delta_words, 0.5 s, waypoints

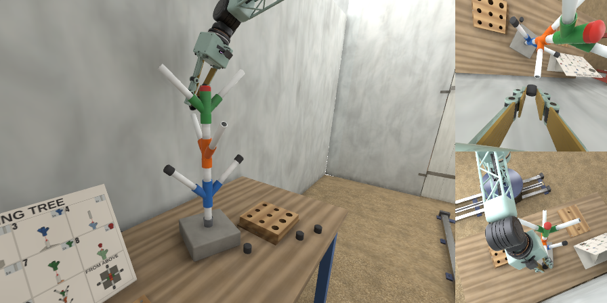R -135 26 845, -40 91 -11, -60 -35 -72, 27. Camera 534, 0 27 96, 100 -1 0

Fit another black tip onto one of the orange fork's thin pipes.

R left 2 down 14 near 23 tipnear 1 cw 1 close 27
